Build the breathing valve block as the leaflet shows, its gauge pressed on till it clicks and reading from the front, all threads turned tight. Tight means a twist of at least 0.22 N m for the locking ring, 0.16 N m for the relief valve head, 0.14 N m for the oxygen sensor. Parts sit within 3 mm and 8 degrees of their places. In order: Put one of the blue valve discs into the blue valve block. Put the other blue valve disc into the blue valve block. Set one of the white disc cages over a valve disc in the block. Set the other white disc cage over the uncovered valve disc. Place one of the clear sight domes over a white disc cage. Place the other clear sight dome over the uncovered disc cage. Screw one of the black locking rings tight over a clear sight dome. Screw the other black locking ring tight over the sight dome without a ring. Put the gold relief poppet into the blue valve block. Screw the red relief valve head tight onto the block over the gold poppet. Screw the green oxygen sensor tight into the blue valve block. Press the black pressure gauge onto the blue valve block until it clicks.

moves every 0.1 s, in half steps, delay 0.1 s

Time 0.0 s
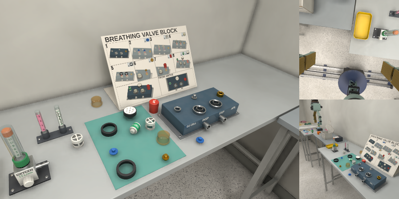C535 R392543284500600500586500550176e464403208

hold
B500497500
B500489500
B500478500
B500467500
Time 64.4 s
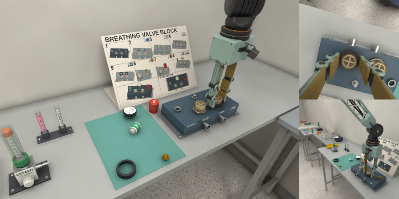C535 R571606408500600500417500444056e573445319

R504502500500516500509
hold
hold
hold
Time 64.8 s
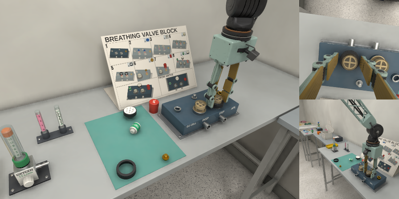C535 R571607408500600500413500450066e573445319

R498500500500478500500
R500500500500446500500
R500500500500426500500
R500500500500420500500
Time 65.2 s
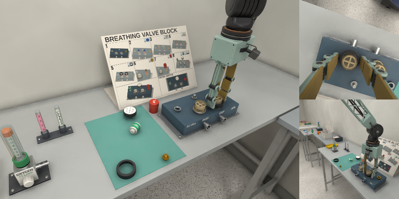C535 R571607408500600500435500424065e573445319

R500500500500418500500
R500500500500418500500
R500500500500418500500
R500500502500420500500
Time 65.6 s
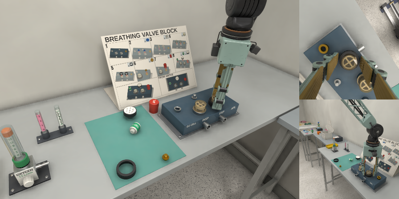C535 R571607408500600500492500400065e573445319

R500500500500420500500
R500500500500420500500
R500500500500420500500
R500502500500420500500
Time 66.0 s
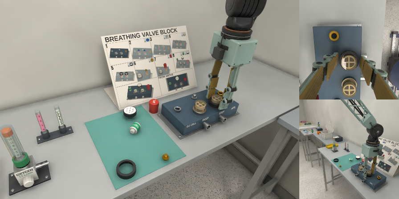C535 R571607408500600500552500414065e573445319

R500502500500420500500
R500500500500420500500
R500500500500420500500
R500500500500420500500
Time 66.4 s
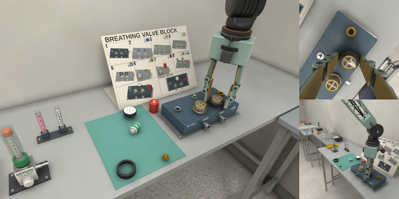C535 R571607408500600500592500460065e573445319

R500500500500420500500
R500500500500418500500
R500500500500420500500
R500500500500420500500
